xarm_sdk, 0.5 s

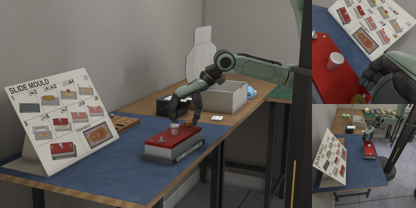R 235 338 87, 4 6 -100, 50 86 7, 47, tips 10 21 148, 31 88 150, 8 88 150, -13 48 80. Base. Camera -1152 1147 545, 87 -43 -24, -45 -89 0
arm.set_servo_cartesian([235.3, 338.1, 87.3, 176.1, 0.1, 149.6])
arm.set_gripper_position(350)
arm.move_thumb(9.7, 21.3, 148.1)
arm.move_index(31.2, 88.0, 149.6)
arm.move_middle(8.2, 87.8, 149.8)
arm.move_ring(-13.5, 48.0, 79.6)
base.move(0.0, 0.0, 0.0)

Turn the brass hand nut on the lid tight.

arm.set_servo_cartesian([247.7, 373.3, 86.9, 176.1, 0.0, 149.5])
arm.set_gripper_position(332)
arm.move_thumb(23.1, 24.6, 148.6)
arm.move_index(31.1, 87.5, 149.6)
arm.move_middle(8.2, 88.4, 149.0)
arm.move_ring(-13.5, 48.0, 79.0)
base.move(-0.3, 0.0, 0.0)
